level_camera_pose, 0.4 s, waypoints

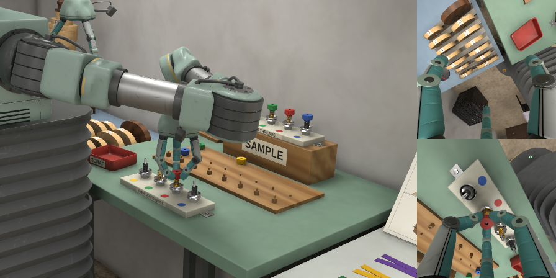R -51 493 1318, 0 100 0, -91 0 42, 16, tips 0 -15 146, 14 6 145, -15 10 146. L -344 299 1701, 0 100 0, 67 0 -75, 142, tips 0 82 147, 71 -41 147, -71 -41 147. Base. Camera 559, 1 30 95, 100 -4 0
R487623579500600500409500542016t500500500i500500500m500500500 L414575675500600500567500425142t500500500i500500500m500500500 B500500500

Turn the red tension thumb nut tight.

R487623580500600500410500543002t501512494i483499492m513485491
